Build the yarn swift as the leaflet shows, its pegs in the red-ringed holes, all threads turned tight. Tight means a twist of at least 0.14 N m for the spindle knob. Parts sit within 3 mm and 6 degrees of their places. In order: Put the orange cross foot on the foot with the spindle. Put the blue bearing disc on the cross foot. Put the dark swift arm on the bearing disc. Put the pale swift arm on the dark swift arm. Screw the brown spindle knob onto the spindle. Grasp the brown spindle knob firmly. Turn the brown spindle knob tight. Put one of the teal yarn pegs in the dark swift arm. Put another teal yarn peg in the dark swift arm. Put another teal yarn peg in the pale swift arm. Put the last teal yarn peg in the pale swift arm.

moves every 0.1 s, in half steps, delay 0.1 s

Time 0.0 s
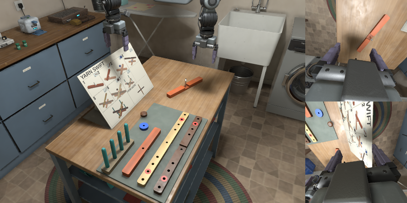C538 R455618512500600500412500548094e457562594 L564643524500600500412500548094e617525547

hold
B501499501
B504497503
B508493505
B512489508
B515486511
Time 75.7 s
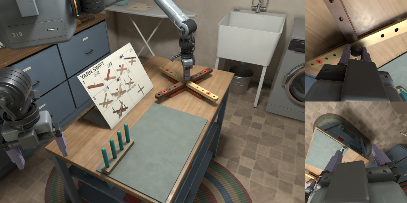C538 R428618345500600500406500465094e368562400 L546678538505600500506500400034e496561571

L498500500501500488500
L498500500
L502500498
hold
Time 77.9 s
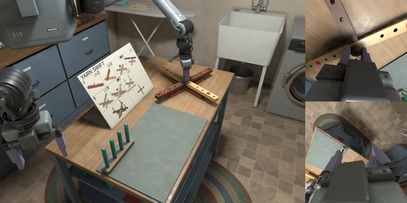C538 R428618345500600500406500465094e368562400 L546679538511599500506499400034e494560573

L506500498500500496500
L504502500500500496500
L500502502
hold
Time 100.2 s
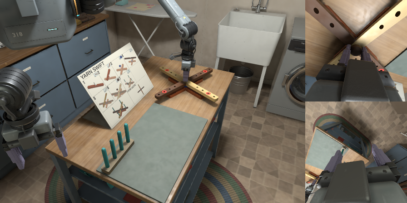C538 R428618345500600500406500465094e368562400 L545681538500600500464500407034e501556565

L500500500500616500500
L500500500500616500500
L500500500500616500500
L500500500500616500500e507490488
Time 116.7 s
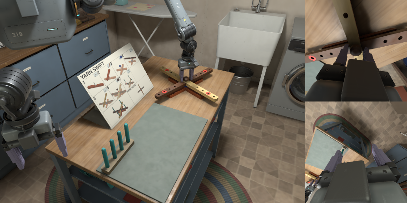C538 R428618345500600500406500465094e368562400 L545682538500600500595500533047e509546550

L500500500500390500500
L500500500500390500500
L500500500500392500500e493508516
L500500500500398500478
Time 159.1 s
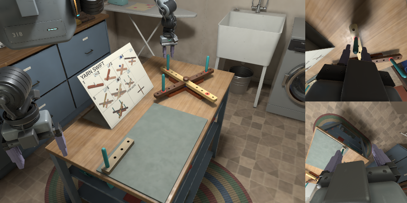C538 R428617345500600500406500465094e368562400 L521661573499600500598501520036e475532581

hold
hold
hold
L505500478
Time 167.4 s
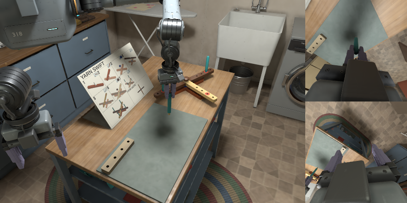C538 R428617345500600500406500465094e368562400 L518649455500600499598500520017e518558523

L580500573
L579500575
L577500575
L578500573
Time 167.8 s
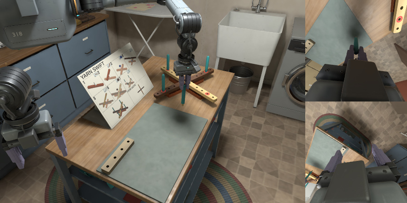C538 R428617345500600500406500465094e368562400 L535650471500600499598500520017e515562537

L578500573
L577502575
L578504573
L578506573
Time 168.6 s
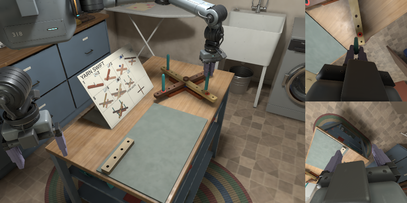C538 R428617345500600500406500465094e368562400 L569653502500600499598500520017e513563545

L511514513
hold
hold
hold
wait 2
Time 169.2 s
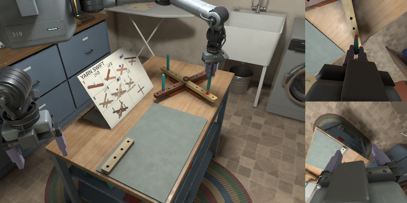C538 R428617345500600500406500465094e368562400 L571655504500600499598500520017e513563543

hold
L500508498
L498514496
L498512498
L500508500
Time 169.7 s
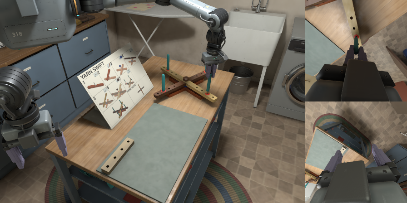C538 R428617345500600500406500465094e368562400 L571657504500600499598500520017e513563543

hold
L500504500
L500506500
L500506500
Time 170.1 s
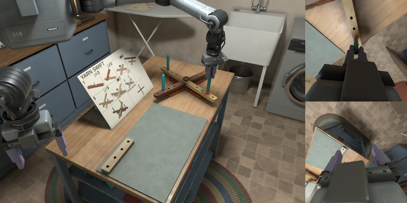C538 R428617345500600500406500465094e368562400 L571658504500600500598500520017e513563542

hold
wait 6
L500502500
L500506500
L500508500
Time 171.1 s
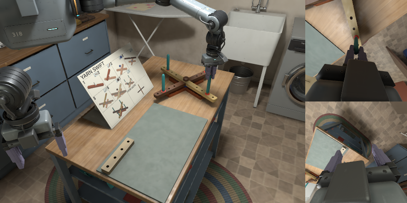C538 R428617345500600500406500465094e368562400 L571659504500600499598500520017e514563542

L500506500
L500508500
L498510498500500500519
hold
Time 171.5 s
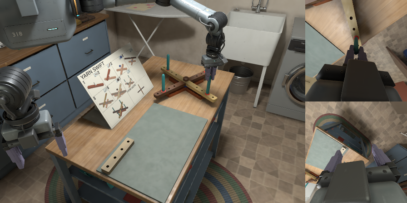C538 R428617345500600500406500465094e368562400 L571661504500600499598500520017e514563541

hold
hold
hold
hold
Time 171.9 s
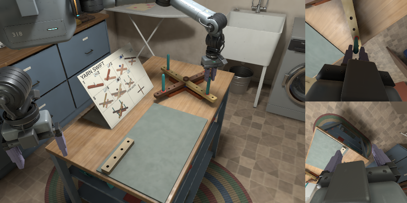C538 R428617345500600500406500465094e368562400 L570661504500600500598500520030e514563541

hold
hold
hold
hold
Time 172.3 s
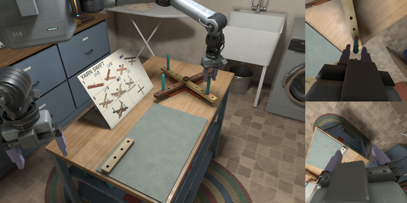C538 R428617345500600500406500465094e368562400 L570661504500600500598500520036e514563541

L500484500
L500466500
L502448500
L500438500
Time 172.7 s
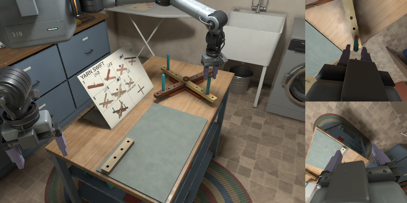C538 R428617345500600500406500465094e368562400 L570658504500600500598500520036e513563542

L500448500
L500466500
L500474500
L500474500
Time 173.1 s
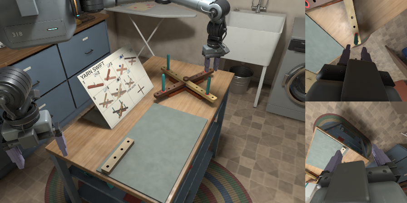C538 R428617345500600500406500465094e368562400 L571647504500600499598500520036e512562545

L500474500e500484498
L500474500e502472498
L500472500e500472498
L500474498e500476498
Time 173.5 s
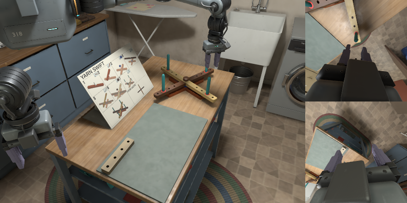C538 R428617345500600500406500465094e368562400 L571641504500600500598500520036e512559545

L500484498e500486498
hold
hold
hold
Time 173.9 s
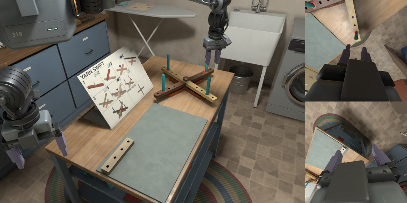C538 R428617345500600500406500465094e368562400 L571637504500600500598500520036e512556545

hold
hold
hold
hold
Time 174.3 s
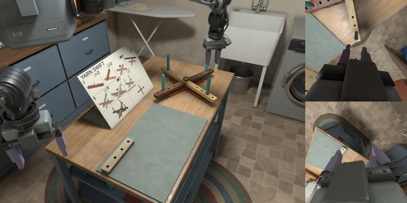C538 R428617345500600500406500465094e368562400 L571637504500600500598500520036e512556545

hold
hold
hold
hold
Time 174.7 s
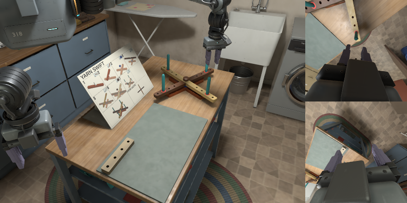C538 R428617345500600500406500465094e368562400 L571637504500600500598500520036e512556545

done
